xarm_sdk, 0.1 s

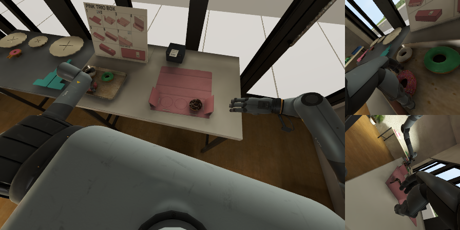R 477 -198 99, 30 37 -88, -26 92 29, 42, tips 16 18 123, 26 76 125, 6 76 124, -15 76 121. L 409 681 27, 1 1 -100, -50 -87 -1, 90, tips 16 7 124, 28 -100 125, 6 -100 125, -17 -100 121. Base. Head 19 64. Camera 109 20 613, 41 14 -90, 32 -95 0
right.set_servo_cartesian([477.3, -198.3, 98.7, 161.5, 21.9, -171.3])
right.set_gripper_position(371)
right.move_thumb(16.3, 17.6, 122.9)
right.move_index(26.2, 76.0, 124.5)
right.move_middle(5.6, 76.1, 124.2)
right.move_ring(-15.2, 76.1, 121.1)
left.set_servo_cartesian([408.5, 680.6, 26.8, -179.4, -0.2, -29.8])
left.set_gripper_position(798)
left.move_thumb(16.5, 6.5, 123.8)
left.move_index(28.4, -99.9, 124.9)
left.move_middle(5.6, -100.2, 124.9)
left.move_ring(-17.4, -100.2, 121.1)
base.move(0.0, 0.0, 0.0)
head.move(18.8, 64.1)

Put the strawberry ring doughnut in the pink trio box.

right.move_thumb(16.4, 17.6, 122.9)
right.move_index(26.4, 76.1, 124.5)
right.move_middle(5.6, 75.9, 124.1)
right.move_ring(-15.2, 76.3, 121.2)
left.set_servo_cartesian([409.0, 680.7, 20.3, -179.3, -0.3, -29.9])
left.set_gripper_position(796)
left.move_thumb(16.6, 6.6, 123.9)
left.move_index(28.2, -99.3, 125.0)
left.move_middle(5.6, -100.4, 124.9)
left.move_ring(-17.4, -99.7, 121.1)
